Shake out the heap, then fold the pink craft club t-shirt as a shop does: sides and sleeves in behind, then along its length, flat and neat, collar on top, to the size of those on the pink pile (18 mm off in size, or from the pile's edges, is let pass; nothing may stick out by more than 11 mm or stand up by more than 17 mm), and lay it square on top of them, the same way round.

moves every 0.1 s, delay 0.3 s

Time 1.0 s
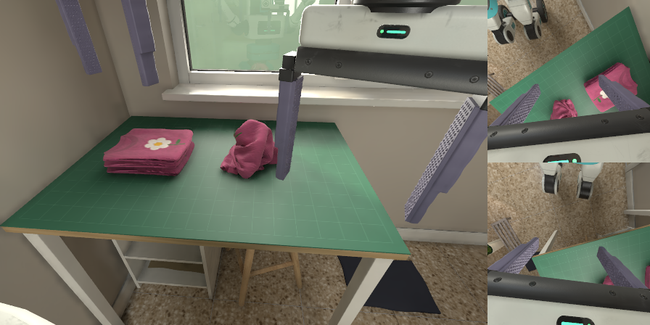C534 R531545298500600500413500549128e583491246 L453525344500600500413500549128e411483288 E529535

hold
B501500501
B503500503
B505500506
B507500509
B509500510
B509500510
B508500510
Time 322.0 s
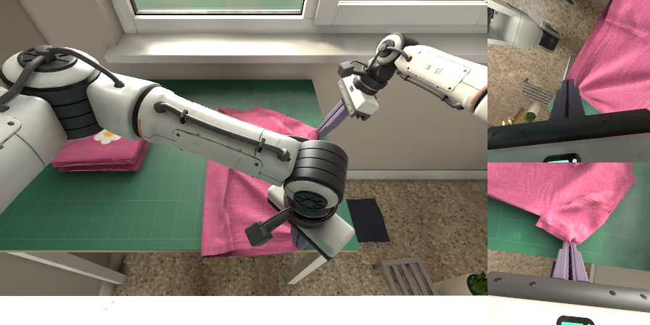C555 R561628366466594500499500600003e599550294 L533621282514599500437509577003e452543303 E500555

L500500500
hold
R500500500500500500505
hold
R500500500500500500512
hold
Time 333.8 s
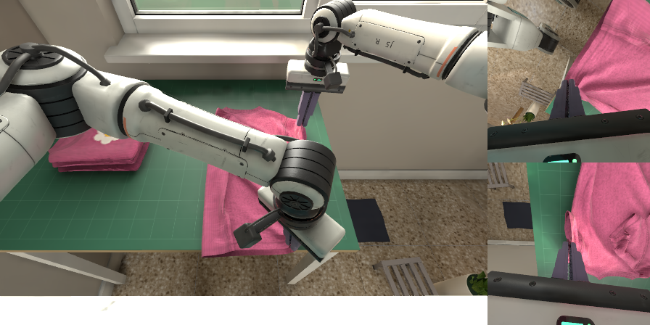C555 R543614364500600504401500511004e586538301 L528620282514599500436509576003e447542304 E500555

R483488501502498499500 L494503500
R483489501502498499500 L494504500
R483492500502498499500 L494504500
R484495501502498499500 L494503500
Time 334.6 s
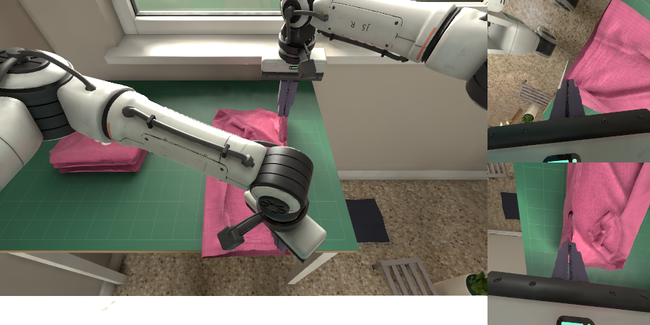C555 R529606364503599510400502505004e578535303 L523623282514599500436509577003e443544304 E500555

R485514499503498498500 L494504500
R486514500503499497500 L494503500
R486514500503499497500 L495503500
R486513500503499498500 L495504501
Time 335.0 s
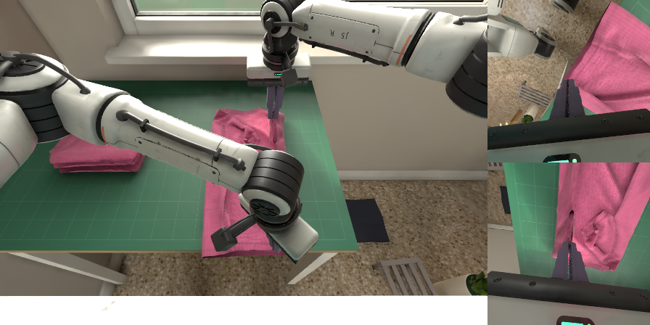C555 R522610364505599515400505502004e572536304 L521625283514599500436509576003e440545304 E500555

R487513500503500498500 L495504501
R488512500503500498500 L495504500
R488511499503500498500 L495504500
R490510500502501498500 L496503500
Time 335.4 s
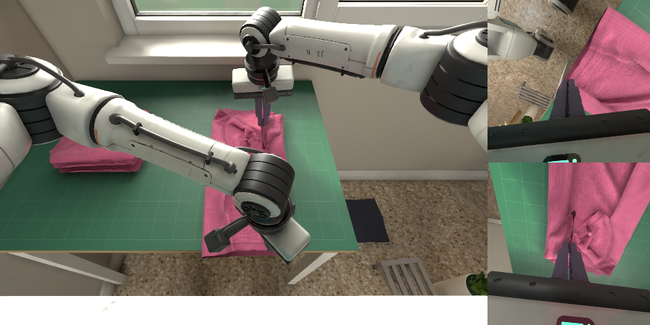C555 R516616364509598519400509502004e566539304 L519627283514599500436509577003e438545303 E500555

R491509500502501498500 L497503500
R493507500 L497502500
R495506500501500499500 L498502500
R497505500501500499500
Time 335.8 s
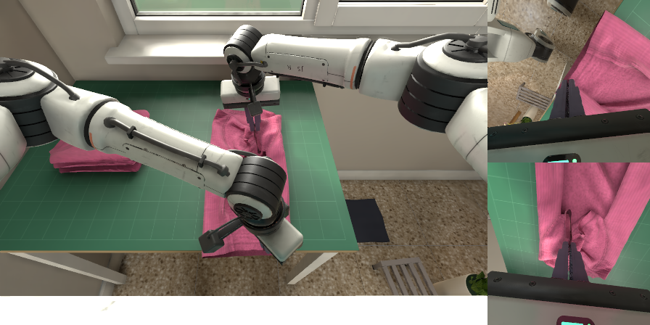C555 R511621364512597522401512503004e560541304 L517628283514599500436509577003e436546303 E500555

R497503500 L499501500
hold
hold
R500500500
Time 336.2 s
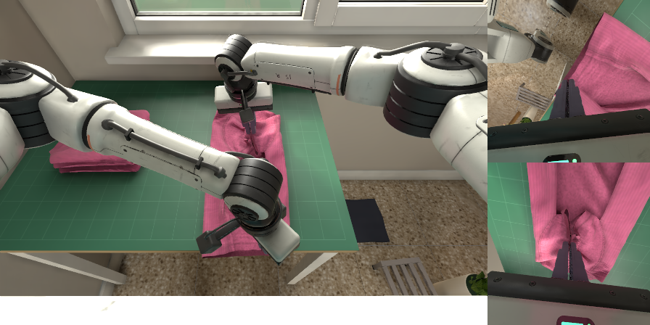C555 R509623364514596524401513503004e558542304 L516629283514599500436509576003e436546303 E500555

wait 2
R499500500
R498501500 L499500500
R495501501501500499500 L498501500
R493501501 L498501500
R492501500 L498501500
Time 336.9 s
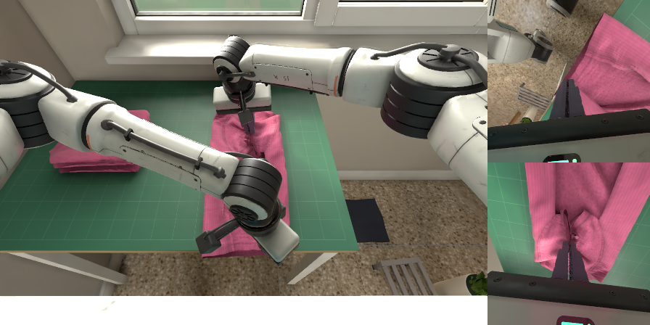C555 R508624364514596524401513503004e557543303 L516629283514599500436509577003e436546303 E500555

R493501501501500500500 L498501500
R492501501 L497501500
R492502501501500499500
R492502501501500499500 L498501500
